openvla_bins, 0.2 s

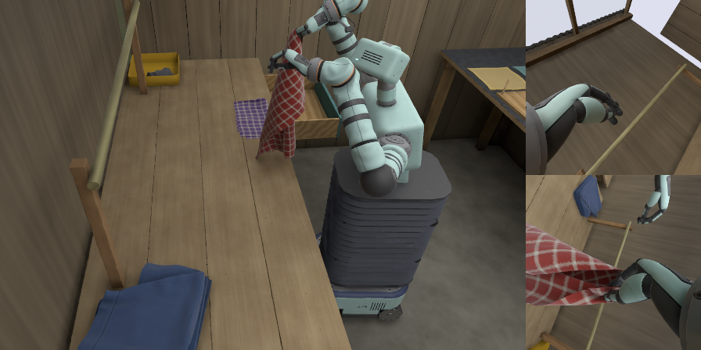R 112 -458 1340, -65 14 74, -60 51 -62, 0, tips 10 35 105, 18 39 104, 3 41 107. L 29 -298 1156, -73 24 63, 55 77 34, 0, tips 12 -53 99, 20 -44 102, 3 -40 102. Base. Camera 1893, 4 -75 -66

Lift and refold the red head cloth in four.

128 128 128 128 128 128 0 128 128 128 128 128 128 128 128 128 128 128 128 128 128 128 0 128 128 128 128 128 128 128 128 128 128 128 128
